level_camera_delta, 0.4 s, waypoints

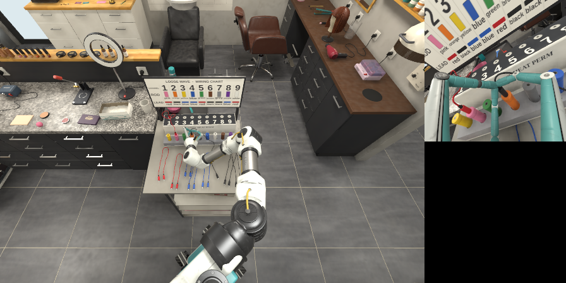R -152 1024 753, -10 31 94, 48 85 -23, 0, tips 0 0 166, 8 4 166, -6 3 166. Base. Head -42 57. Camera 2045, 0 85 53, 100 0 0

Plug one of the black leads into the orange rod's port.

R501502498500500500524t500481501i509506502m490507501 B500500500 E500500
